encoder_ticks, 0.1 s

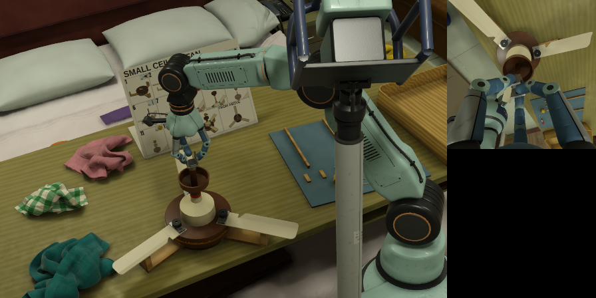R joints -44 27 72 -6 76 101, 408 380 280, 0 -1 -100, 56 -83 1, 16, tips 0 -20 146, -2 -1 135, -24 8 147. Torso joints 266. Base. Camera -708 728 1290, 70 -28 -65, -42 -91 -6
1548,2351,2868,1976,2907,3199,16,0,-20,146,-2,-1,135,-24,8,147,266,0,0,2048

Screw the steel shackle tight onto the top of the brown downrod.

1546,2348,2875,1977,2903,3144,1,1,-2,137,-2,-1,135,-1,-11,133,266,0,0,2048
